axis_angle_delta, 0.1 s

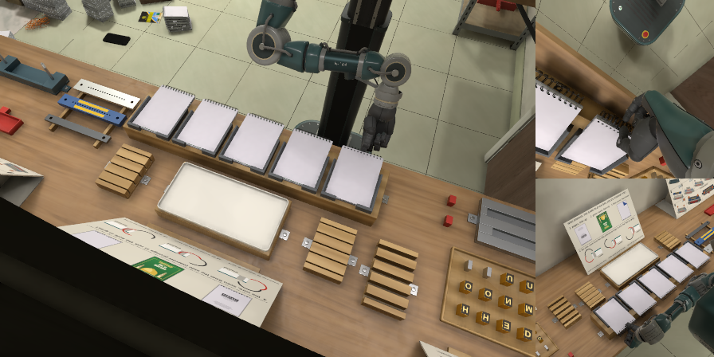R 369 124 48, 92 4 -38, -39 6 -92, 2, tips 17 33 107, 19 57 108, 7 44 68, -10 41 61, -21 40 55. Base. Camera 935 83 817, -46 -18 -87, -38 93 1

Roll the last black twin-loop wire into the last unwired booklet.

position: -0.3 0.0 -0.1; rotation: 0.14 -0.99 0.08 0.2; gripper: 0.0; thumb: 0.0 0.2 -0.1; index: 0.0 -0.3 -0.1; middle: 0.0 0.0 0.0; ring: 0.0 0.0 0.0; little: 0.0 0.0 0.0
base: 0.0 0.0 0.0
